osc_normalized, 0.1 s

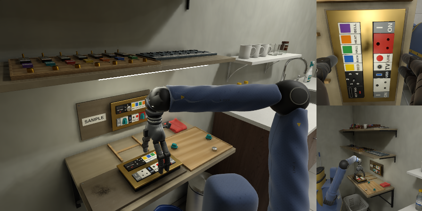R 472 120 71, -1 0 -100, -92 -38 1, 136, tips 0 -80 177, 15 78 178, -15 77 178. Base. Camera -209 233 602, 91 -17 -38, -17 -98 2

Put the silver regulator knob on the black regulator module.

[0.020, -0.079, 0.004, 0.002, 0.002, -0.091, -0.56, 0.000, 0.010, 0.003, 0.000, -0.021, 0.002, 0.000, -0.022, 0.003, 0.000, 0.000, 0.000]
